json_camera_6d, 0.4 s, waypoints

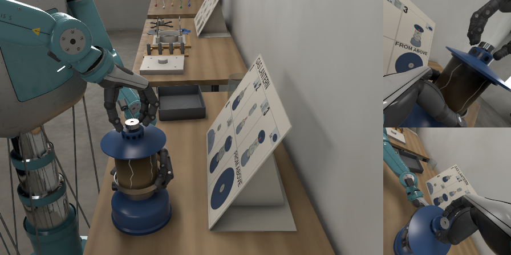R -121 -12 757, 1 87 49, 83 -29 49, 38, tips 15 20 124, 24 73 125, 6 73 125. L -119 110 825, -40 66 -63, -91 -19 36, 94, tips 15 11 123, 22 -102 124, 4 -95 126. Base. Camera 608, -2 -87 -49
{"right": {"position": [-0.121, -0.012, 0.757], "rotation": [-0.564, -0.396, 0.724, 0.826, -0.286, 0.486], "gripper": 0.038, "thumb": [0.015, 0.020, 0.124], "index": [0.024, 0.073, 0.125], "middle": [0.006, 0.073, 0.125]}, "left": {"position": [-0.119, 0.110, 0.825], "rotation": [-0.119, -0.722, -0.681, -0.911, -0.194, 0.365], "gripper": 0.094, "thumb": [0.015, 0.011, 0.123], "index": [0.022, -0.102, 0.124], "middle": [0.004, -0.095, 0.126]}, "base": [0.000, 0.000, 0.000]}

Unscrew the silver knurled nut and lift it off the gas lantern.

{"right": {"position": [-0.122, -0.012, 0.758], "rotation": [-0.166, -0.488, 0.857, 0.986, -0.095, 0.137], "gripper": 0.037, "thumb": [0.015, 0.019, 0.124], "index": [0.025, 0.073, 0.125], "middle": [0.005, 0.073, 0.125]}, "left": {"position": [-0.120, 0.110, 0.826], "rotation": [-0.123, -0.723, -0.680, -0.910, -0.192, 0.368], "gripper": 0.079, "thumb": [0.013, -0.004, 0.125], "index": [0.019, -0.079, 0.126], "middle": [0.006, -0.093, 0.126]}, "base": [0.000, 0.000, 0.000]}
